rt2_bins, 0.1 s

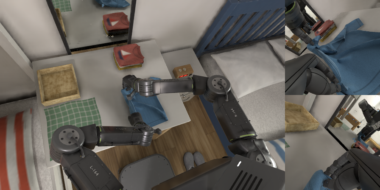R 592 48 915, 4 10 -99, 97 22 6, 1, tips 13 27 105, 22 40 105, 5 42 106, -9 36 47, -18 35 43. L 406 52 874, 2 1 -100, -99 11 -2, 0, tips 12 -29 105, 14 -41 105, 5 -38 53, -8 -36 47, -18 -35 43. Base. Camera 231 225 1748, 32 -27 -91, -35 -92 15

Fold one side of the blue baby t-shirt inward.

0 127 127 128 128 128 128 255 128 128 128 128 128 128 128 128 128 128 128 128 128 128 128 128 127 128 128 128 128 255 128 128 128 128 128 128 128 128 128 128 128 128 128 128 128 128 129 128
